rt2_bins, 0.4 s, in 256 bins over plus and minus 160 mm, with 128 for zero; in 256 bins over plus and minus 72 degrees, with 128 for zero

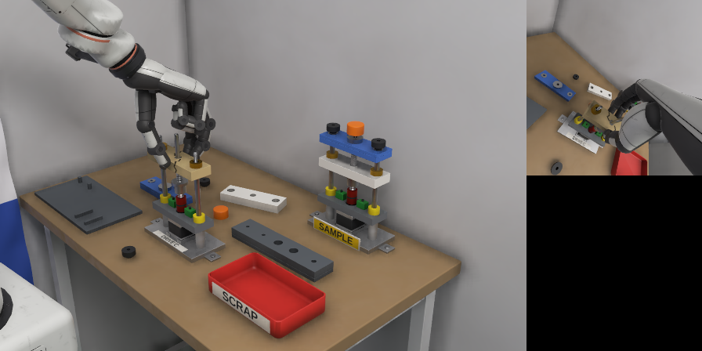R 549 99 182, -2 -14 -99, 99 -12 0, 38, tips 21 38 176, 34 97 178, 10 97 178, -14 60 79, -31 59 72. Base. Camera -166 -754 651, 67 61 -42, 66 -75 -1

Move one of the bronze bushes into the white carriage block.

0 128 128 145 128 128 128 213 128 130 127 128 127 128 128 127 128 128 128 128 128 128 128 128 128 128
